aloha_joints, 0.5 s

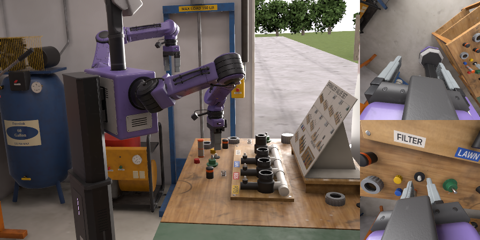R joints 125 51 43 129 -63 -75 108, 384 -195 48, -1 0 -100, -34 -94 1, 36. L joints 152 47 42 90 -13 -118 66, 494 318 328, 0 0 -100, 0 -100 0, 94. Torso joints 751. Base. Camera -601 -1491 553, 52 82 -23, 84 -54 -4
[2.660, 0.827, 0.734, 1.566, -0.235, -2.051, 1.158, 1.00, 2.185, 0.896, 0.750, 2.254, -1.092, -1.304, 1.883, 0.38, 0.751, 0.000, 0.000, 0.000]

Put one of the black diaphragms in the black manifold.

[2.659, 0.827, 0.734, 1.567, -0.237, -2.049, 1.158, 1.00, 2.137, 0.880, 0.740, 2.245, -1.160, -1.256, 1.920, 0.38, 0.751, 0.000, 0.000, 0.001]
